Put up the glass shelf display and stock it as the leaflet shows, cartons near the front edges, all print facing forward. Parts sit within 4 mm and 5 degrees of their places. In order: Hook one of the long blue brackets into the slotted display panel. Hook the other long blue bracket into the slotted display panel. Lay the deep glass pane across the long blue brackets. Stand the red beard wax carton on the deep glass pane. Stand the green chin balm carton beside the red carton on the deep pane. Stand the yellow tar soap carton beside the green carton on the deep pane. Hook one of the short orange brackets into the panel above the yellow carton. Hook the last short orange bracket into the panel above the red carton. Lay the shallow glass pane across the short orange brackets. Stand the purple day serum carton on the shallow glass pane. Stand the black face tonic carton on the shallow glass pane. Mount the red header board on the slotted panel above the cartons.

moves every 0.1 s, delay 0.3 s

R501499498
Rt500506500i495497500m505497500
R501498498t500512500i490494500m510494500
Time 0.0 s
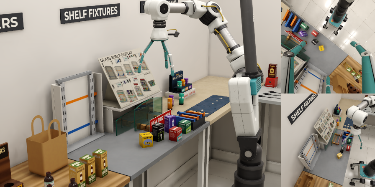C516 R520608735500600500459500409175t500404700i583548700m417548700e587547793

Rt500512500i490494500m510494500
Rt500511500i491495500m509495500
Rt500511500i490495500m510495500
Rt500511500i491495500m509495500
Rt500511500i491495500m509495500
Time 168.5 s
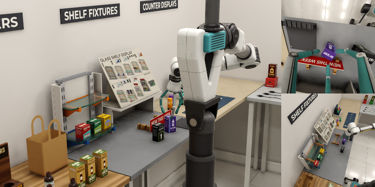C516 R538686802489598517418500443068t500460699i535521699m465520699e630599757

R500509498
R500504498
hold
hold
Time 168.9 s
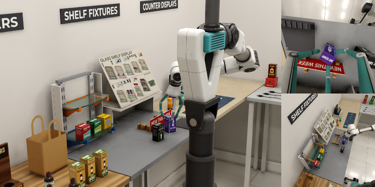C516 R537692802489598517418500443068t500460699i535521699m465520699e629603756

hold
Rt500505500i496497500m504498500
hold
Rt500505500m504498500
Rt500505500i496498500m504498500
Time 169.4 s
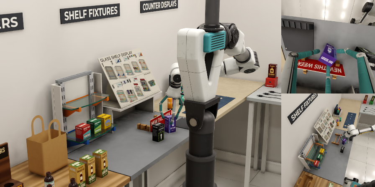C516 R537693802489598517418500443066t500461699i534520699m466519699e629603756

Rt500505500i496498500m504498500
Rt500505500i496498500m504498500
Rt500505500i496498500m504498500
Rt500505500i496498500m504498500
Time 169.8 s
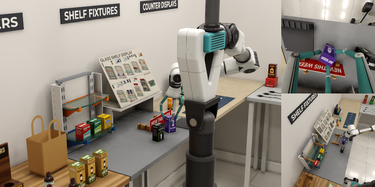C516 R537693802489598517418500443053t500468699i529517699m471517699e629603756

Rt500505500i496498500m504498500
Rt500501500i499499500m502499500
Rt500505498i494496498m507496498
Rt500508498i489494497m512493497
Rt500508498
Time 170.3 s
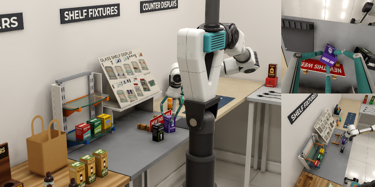C516 R537693802489598517418500443045t500473700i526515700m474515700e629603756

hold
Rm510495497
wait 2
R495491497
R490482494
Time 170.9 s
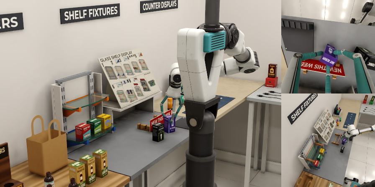C516 R538693802489598517418500443042t500475699i525514699m475514699e629603756

R480467489
R472456485
R464449480500499500500i489497498
R459448476500497500500
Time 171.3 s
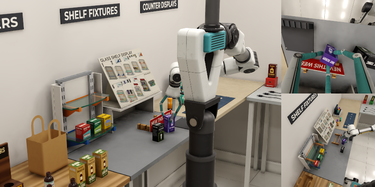C516 R536690801489598517418500443042t500475699i525514699m476514699e628603757

R455450472500495500500
R453453468500494500500
R452456467500494500500
R451458465500493500500t500505499m511496497
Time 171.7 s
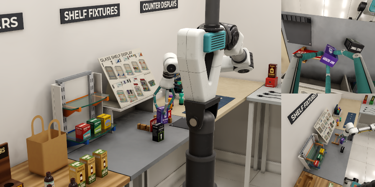C516 R524674795488598517419500442042t500475699i524514699m475514699e619605760

R451459464499492500500
R450460464499492500500e448499512
R450460464499492500500e450483518
R450459465500492500500e451470522
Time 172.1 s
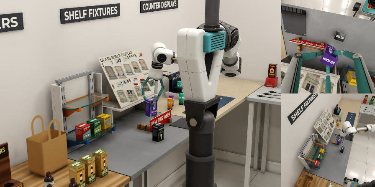C516 R508660784487598516423500436042t500475699i524515699m475514699e603610763

R451460464500492500500e452463522
R452460464500492500500e451458520
R452460464499493500500e452455517
R451459464499493500500e450453513
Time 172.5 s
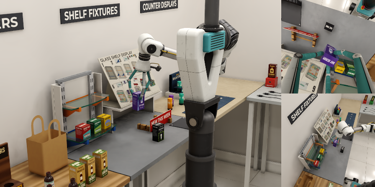C516 R491647773486598514429500429042t500475699i524515699m475515699e585604769

R451459465499493500500e450451509
R450460465499492500500e450453504
R447464467499492500500e446458497
R443469470500493500500e444469490
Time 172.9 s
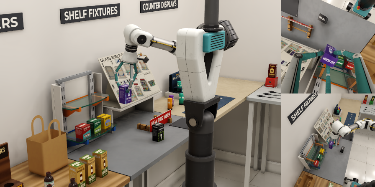C516 R474635761486598512436500424042t500475699i524515699m475515699e567589773

R438478476500495500500
R434487483
R432497490500498501500t500504499i488496497m512496497
R433505495
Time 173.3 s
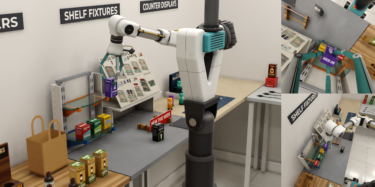C516 R456624751485598511442500418042t500475699i524515699m475515699e547577771

R441511499
R451516502
R467518504
R479518505
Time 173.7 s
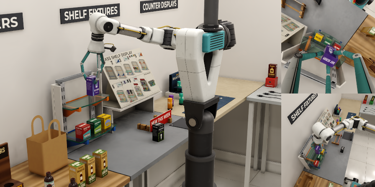C516 R434623747486598510444500417042t500475699i524515699m476515699e528575761

R490513503
hold
hold
hold
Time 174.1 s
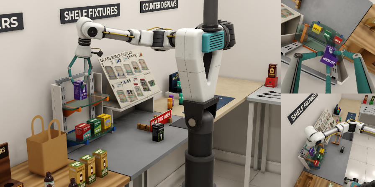C516 R422629749485598510444500417042t500475699i524515699m476515699e522576756

hold
R501501499499500499500
R502503499499499499500
R502504499498499498500
R502504499498499498500
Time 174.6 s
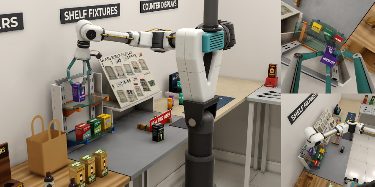C516 R422631749484598510444500417042t500475699i524515699m476515699e522577756

R502503499
R501503498
hold
hold
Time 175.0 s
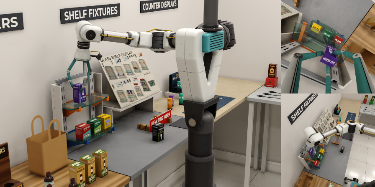C516 R422632749487599508445499417042t500475699i524515699m476515699e522577755

hold
Rt500502499i490497497m509497498
R501499499t500501500i497499499m503499499
Rt500499500i501500500m499500500
Rt500499500i501501500m499501500
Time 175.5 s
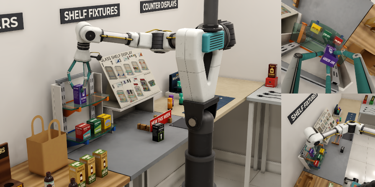C516 R422633749487599507445499416042t500475699i524515699m476515699e522578755

Rt500498500i501501500m499501500
Rt500497500i502501500m498501500
Rt500493500i504503500m495503500
Rt500492500i505503500m495503500
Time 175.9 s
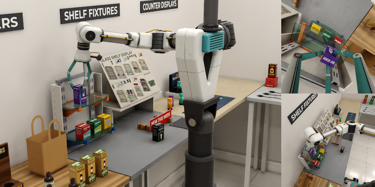C516 R423633749487599507445499416045t500474699i526515699m474516699e522578755

Rm497501500
Rt500497500
Ri501500500
hold
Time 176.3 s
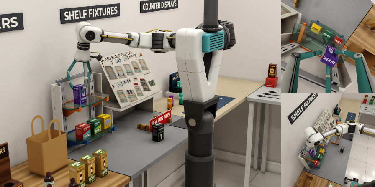C516 R423633749487599507445499416058t500466699i530518699m469518699e522578755

hold
R500490498
R501481498
R504469498
R511467500t500496500i503501500m497502500
R527481504i504502500m496502500e523493518
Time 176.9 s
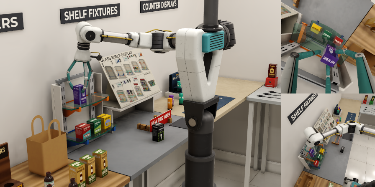C516 R423632750487599508445499416059t500464699i531518699m469518699e522577756

R543500508500501501500i503502500
R556516510
R562524511500502501500
R563526511
